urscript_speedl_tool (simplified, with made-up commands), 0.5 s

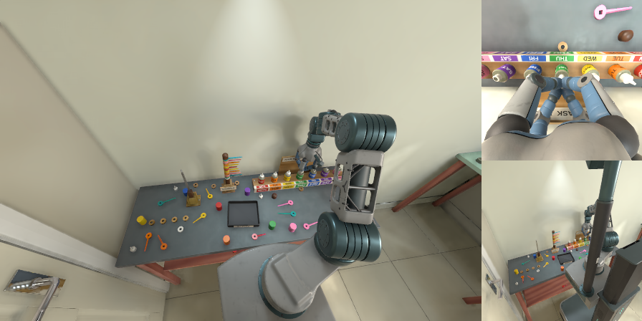R 324 669 570, 0 100 0, -80 0 60, 0, tips 0 -9 156, 10 0 157, 0 9 157, -9 0 157. Base. Camera 788, 0 73 68, 100 0 0

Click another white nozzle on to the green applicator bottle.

speedl(in_tool([0.001, -0.002, 0.039, 0.00, 0.00, 0.00]), a=5)
rq_move(255)
set_thumb([0.000, 0.000, -0.002])
set_index([0.000, 0.000, 0.000])
set_middle([0.000, 0.001, -0.002])
set_ring([0.000, 0.000, 0.002])
set_base([0.000, 0.000, 0.000])
